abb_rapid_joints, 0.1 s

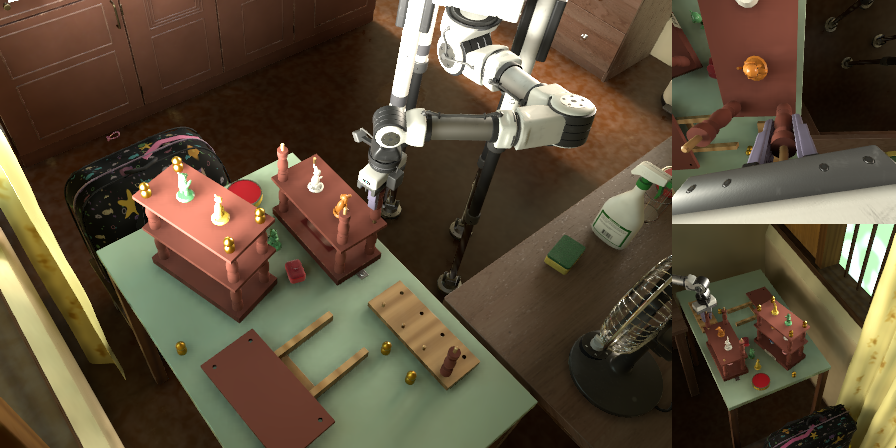R joints -50 101 86 122 -102 -88 -141, 639 -83 226, 0 0 -100, -93 36 0, 24. Torso joints 665. Base. Camera 1531 67 1276, -59 -16 -79, -33 94 5
MoveAbsJ [-50.2,100.9,85.9,121.6,-101.7,-87.7,-140.6], vmax, fine, tool0;
g_MoveTo 24.3;
Set_torso [665.3];
Set_base [0.0,0.0,0.0];

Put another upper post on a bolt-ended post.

MoveAbsJ [-50.2,100.4,86.4,121.8,-101.0,-87.3,-140.7], vmax, fine, tool0;
g_MoveTo 0.3;
Set_base [-0.1,-0.2,0.0];
